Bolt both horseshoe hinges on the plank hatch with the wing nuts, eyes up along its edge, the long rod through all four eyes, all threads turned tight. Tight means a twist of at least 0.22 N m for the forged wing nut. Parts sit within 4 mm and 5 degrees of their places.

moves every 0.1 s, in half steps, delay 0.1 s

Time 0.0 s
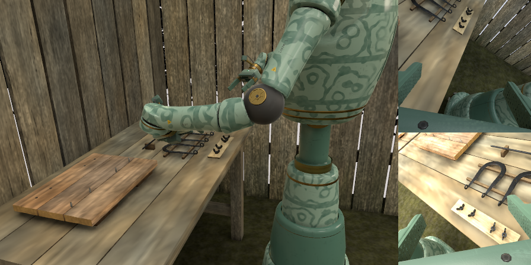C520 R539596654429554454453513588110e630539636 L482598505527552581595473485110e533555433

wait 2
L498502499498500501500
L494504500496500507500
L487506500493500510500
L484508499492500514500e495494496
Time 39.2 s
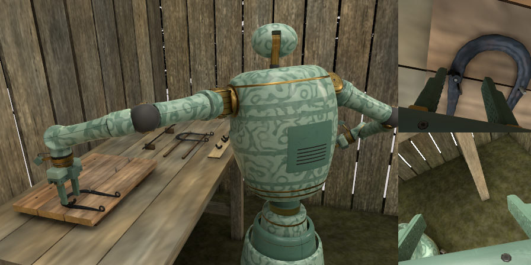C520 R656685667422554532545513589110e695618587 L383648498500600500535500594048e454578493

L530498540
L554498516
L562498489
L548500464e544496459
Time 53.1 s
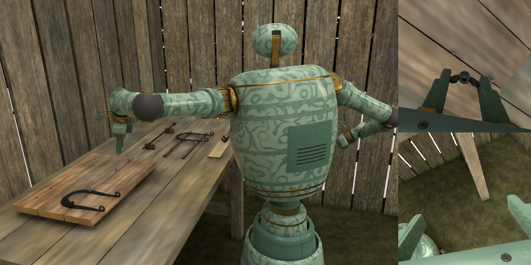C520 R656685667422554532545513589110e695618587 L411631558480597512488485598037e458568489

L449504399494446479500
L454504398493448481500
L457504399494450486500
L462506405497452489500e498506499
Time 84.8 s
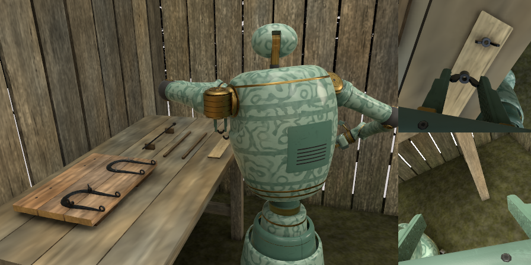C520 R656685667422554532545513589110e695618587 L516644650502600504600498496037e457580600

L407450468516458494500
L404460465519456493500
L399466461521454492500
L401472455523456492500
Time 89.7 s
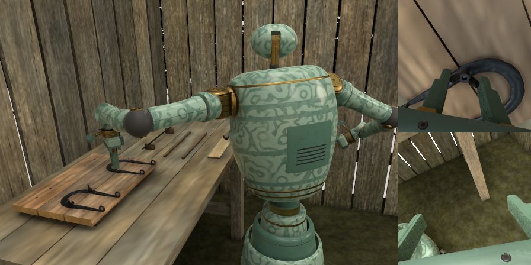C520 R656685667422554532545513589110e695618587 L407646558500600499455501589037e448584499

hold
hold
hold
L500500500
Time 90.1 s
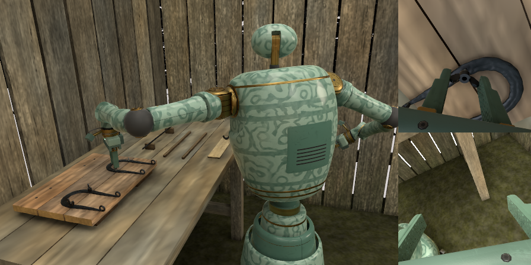C520 R656685667422554532545513589110e695618587 L407646558500600500455500589037e449583499

L502502499
L502504499
L500504500
L500504500
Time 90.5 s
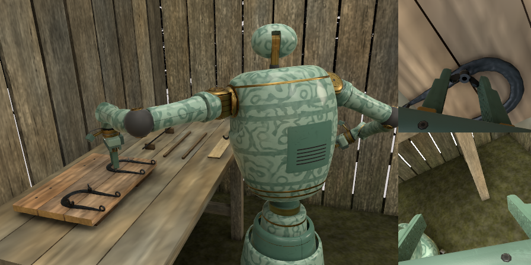C520 R656685667422554532545513589110e695618587 L407647558500600500455500589037e449583499

L500504500
hold
L502502499
L502504499
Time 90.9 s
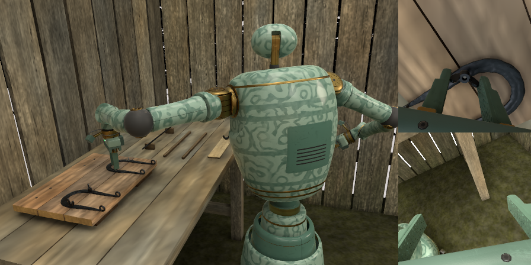C520 R656685667422554532545513589110e695618587 L407647558500600500455500589037e448583499

hold
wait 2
L500504500
hold
hold
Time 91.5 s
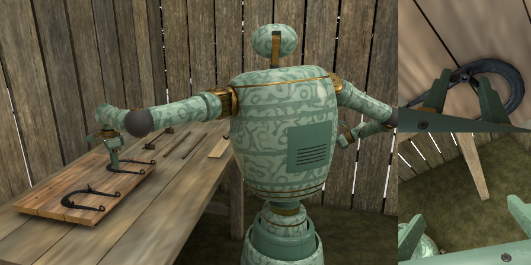C520 R656685667422554532545513589110e695618587 L407647558500600500455500589037e448583499

hold
hold
L501504498
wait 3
L498504499
hold
L500504500
L501504502
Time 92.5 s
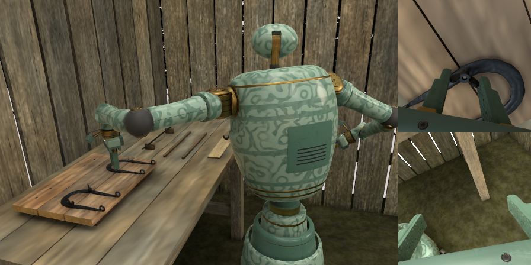C520 R656685667422554532545513589110e695618587 L407647558500600500455500589037e448583499

hold
L502504501
L504504499
hold
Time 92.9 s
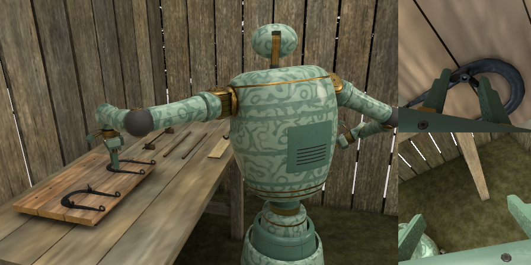C520 R656685667422554532545513589110e695618587 L407647558500600500455500589037e448583499

L504502499
L505502497
L506504495
L504504495
hold
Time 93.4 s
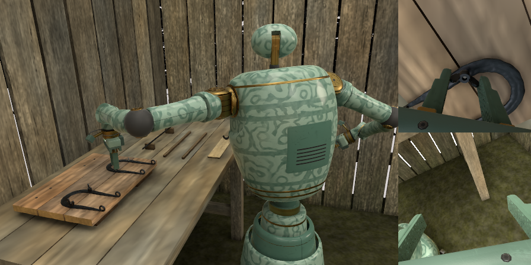C520 R656685667422554532545513589110e695618587 L407647558499600500455499589037e449583499

L501504496
L502504494
L499504496
L497504495
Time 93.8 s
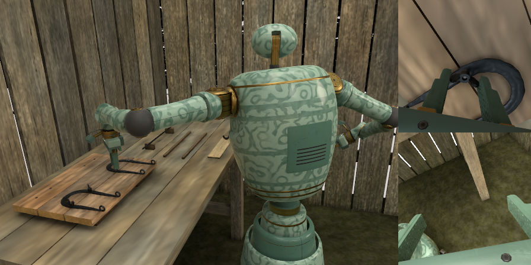C520 R656685667422554532545513589110e695618587 L407647558500600501455499589037e449583499

L497504497
hold
L496504499
L498504501
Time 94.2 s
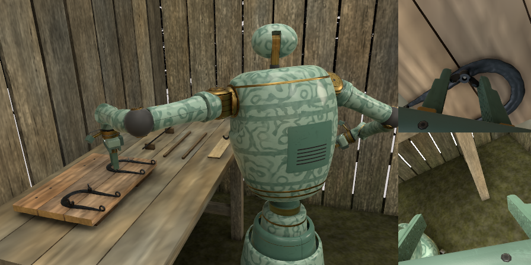C520 R656685667422554532545513589110e695618587 L407648558500600500455500589037e448583499

L498504499
L499504498
hold
L499506498
hold
L499504498500500500500
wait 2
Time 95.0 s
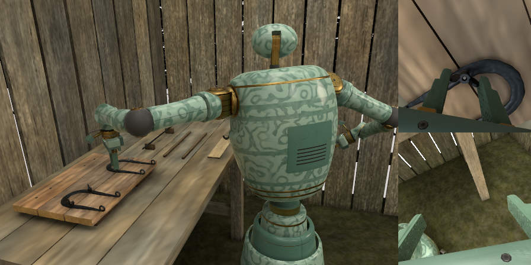C520 R656685667422554532545513589110e695618587 L407648558500600500455500589037e448583499

L500504500
L501504502
L503504505
hold
L505504506
L508504507
hold
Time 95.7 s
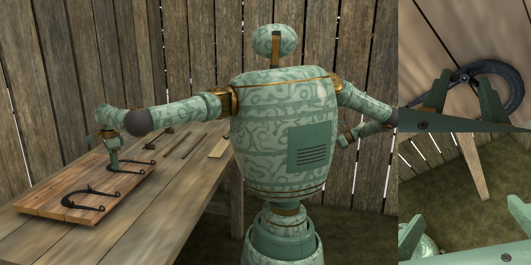C520 R656685667422554532544513589110e695618587 L407648558500600500455500589037e448583499

L509504505
L506502502
L504502499503502497500
L501502498
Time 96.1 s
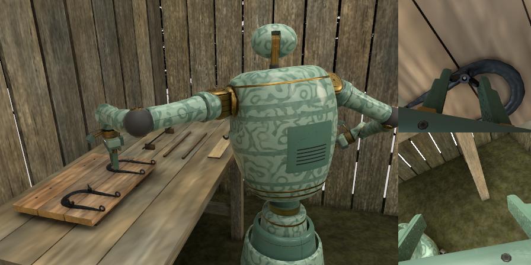C520 R656685667422554532545513589110e695618587 L407648558499600500455500589037e448583499

L499504498
L497504497
L495504496500500500500
hold
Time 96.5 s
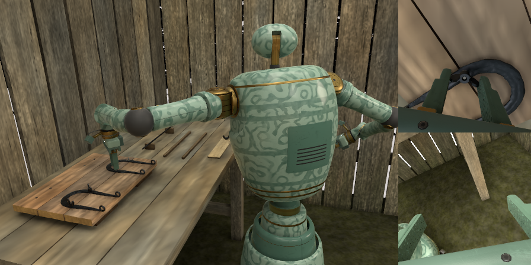C520 R657685667422554532545513589110e695618587 L407648558501600501456500590037e448583499

L497504497
L499504498
L497504497
L498504493500498500500
hold
L498506491
L499506489
L498504487
L497504489
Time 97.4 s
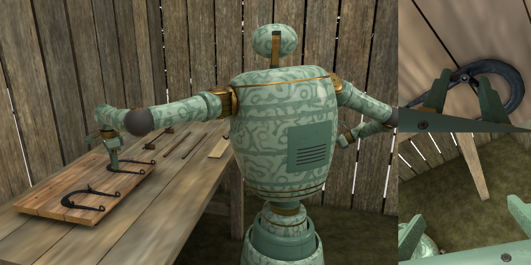C520 R656685667422554532545513589110e695618587 L407648558501600501455499590037e449583499

L498506493
L499506496
L499506498
L498502499
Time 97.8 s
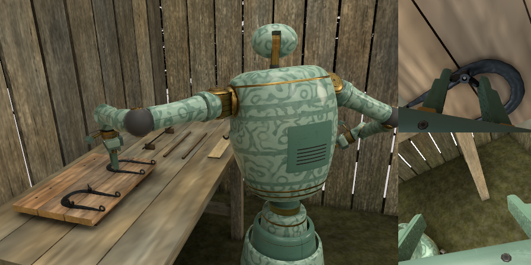C520 R656685667422554531545513589110e695618587 L407648558501600501455499589037e449583499

L498500499
L499500502
L499502502499502502500
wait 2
L499504502
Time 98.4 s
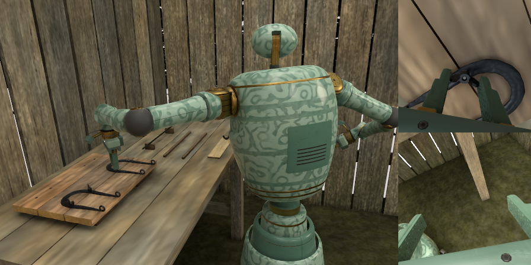C520 R656685667422554532545513589110e695618587 L407648558500600501456499590037e448583499

L500504500
hold
L498504501
L496504499
L494504498
L492504500
L490504499
L489504497
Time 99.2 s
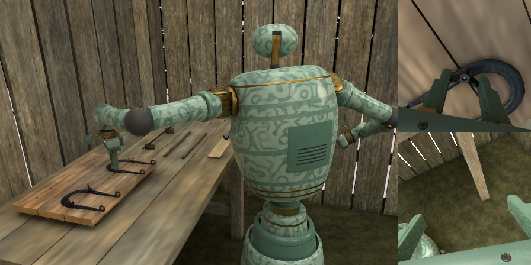C520 R657685667422554532545513589110e695618587 L407648558501600501456499590037e448583499

L489502497
L492500498
L495498496
L499498498
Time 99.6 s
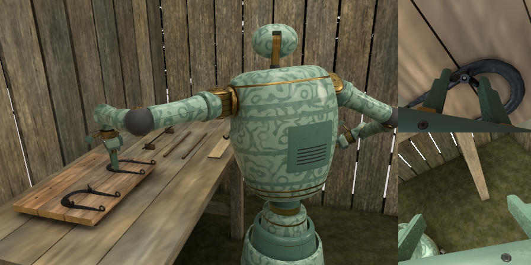C520 R656685667422554532545513589110e695618587 L407648558501600501456500590037e448583499

L499500498
L499502498
L499504498
L499506498
hold
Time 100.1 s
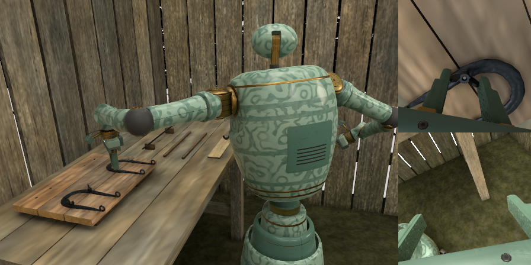C520 R656685667422554532545513589110e695618587 L407648558501600501456499590037e448583499

hold
L501506498
hold
L500504500
L498504499500502500500
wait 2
L497504503
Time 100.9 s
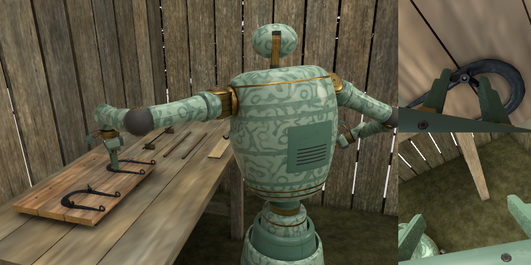C520 R656685667422554532545513589110e695618587 L407648558501600501457499590037e448583499

L494504505
L494504505500500500500
L496504507
hold
L498504506
L499504504
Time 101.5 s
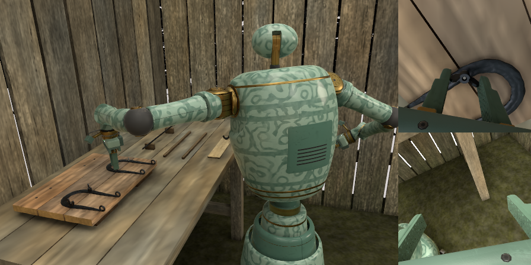C520 R656685667422554532544513589110e695618587 L407648558501600501456500590037e448583499

L501504502500502500500
L502504499
L502504499500502500500
L503504497
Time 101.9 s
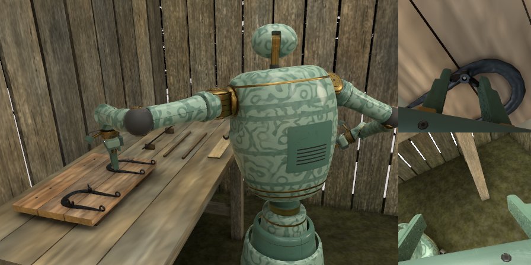C520 R656685667422554532545513589110e695618587 L407648558501600501457499590037e448582499

L503504497
L501504496
hold
L501504498500498500500
hold
L502504499
L504504501
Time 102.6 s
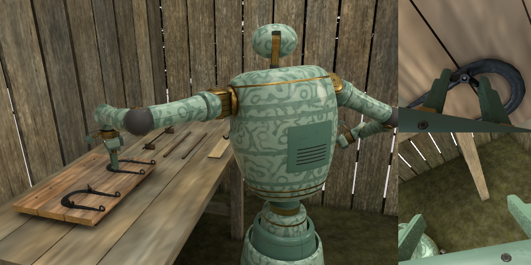C520 R656685667422554532545513589110e695618587 L407648558500600501457499590037e449582499

hold
L506504502
L510504503
L511504505
L500498500500500500500
hold
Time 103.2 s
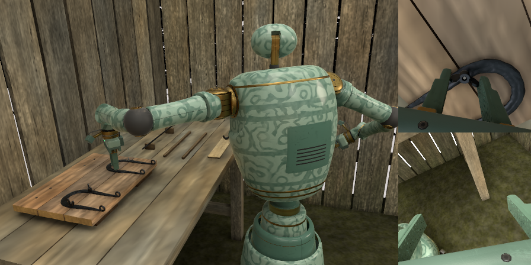C520 R656685667422554532545513589110e695618587 L407648558499600501456499590037e449582499

hold
hold
hold
L502500501500542500500
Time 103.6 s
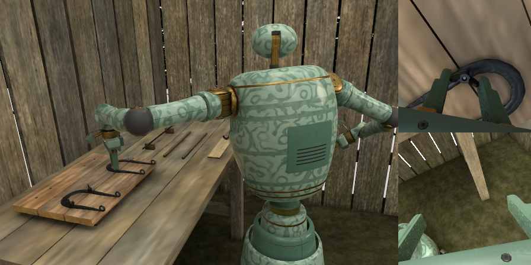C520 R656685667422554532545513589110e695618587 L407648558500600500456499590037e449582499

L502500501501586498500
L502500501501606498500e500496500
L502500501502610499500
L500500500502612499500
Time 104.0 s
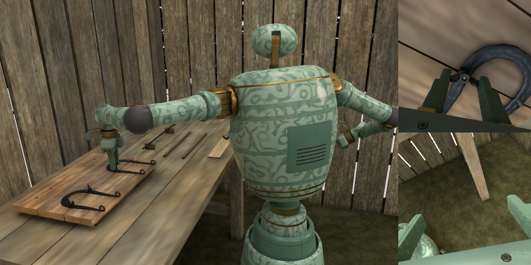C520 R656685667422554532545513589110e695618587 L407648558500600500526500597037e448581499

L500500500502610499500
L500500500502612499500e499492502
L500500500502604499511
L500500500502564499500
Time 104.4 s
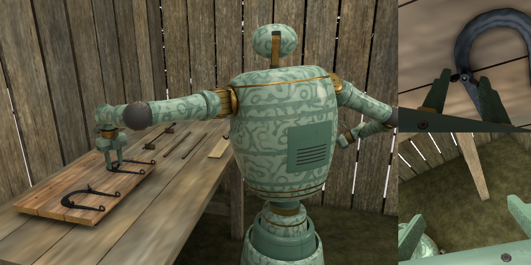C520 R656685667422554532545513589110e695618587 L407648558500600499583500555037e448578500

L501500498501524498500
hold
hold
L505498489
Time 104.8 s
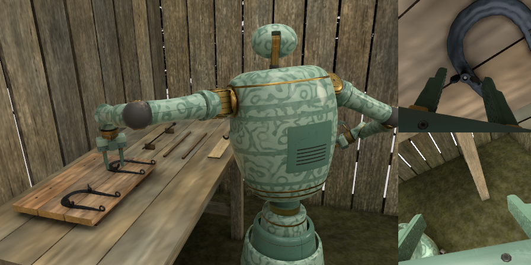C520 R656685667422554532545513589110e695618587 L407648558501600499592500538048e448578500

L511496478
L508496481
hold
hold
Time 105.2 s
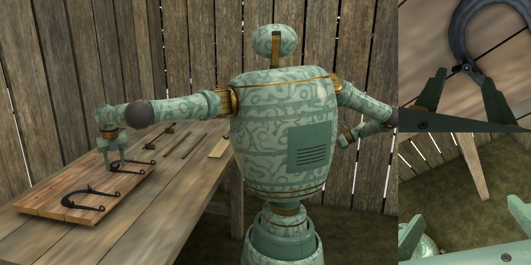C520 R656685667422554532545513589110e695618587 L408647555501600500592499538048e450577498

hold
L501498498
L495498488502500501500
L485498473
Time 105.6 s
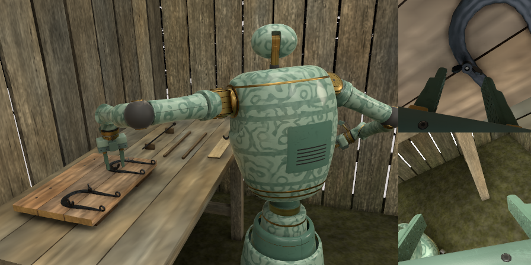C520 R656685667422554532545513589110e695618587 L408647555501600500592499538048e450577498

L468498467e507506490
L451498477
L445500502
L450500533499500502500
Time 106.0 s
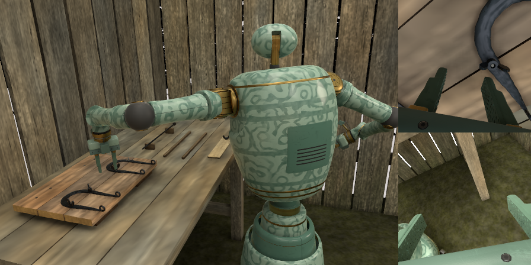C520 R656685667422554532545513589110e695618587 L400647549501600501592499538048e450577497

L472500552
L497500560
L523500547
L545498518
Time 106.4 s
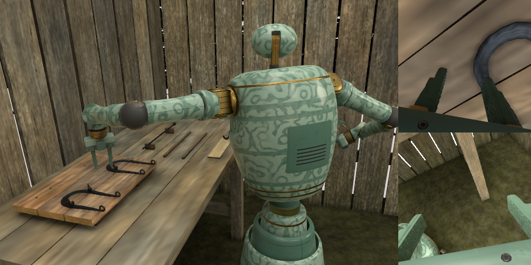C520 R656685667422554532545513589110e695618587 L396647560500600500592500538047e444579506

L550498486
L542498456e531494453
L522500442
L493500441
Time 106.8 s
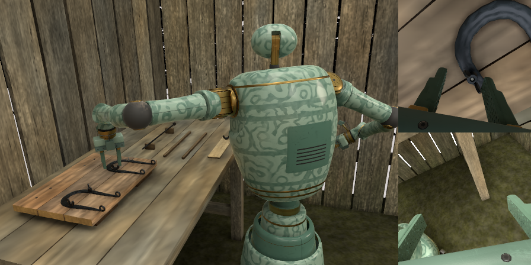C520 R656685667422554532545513589110e695618587 L405647554499600500592500538048e450577498

L467500463
L452500494
L453500525
L466500550
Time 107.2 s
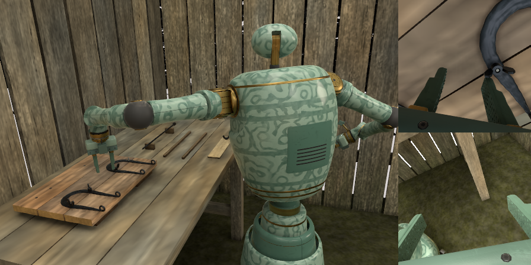C520 R656685667422554532545513589110e695618587 L398647550500600501592499538048e449577499

L490500560
L517500553
L540500527
L552498493e521496467
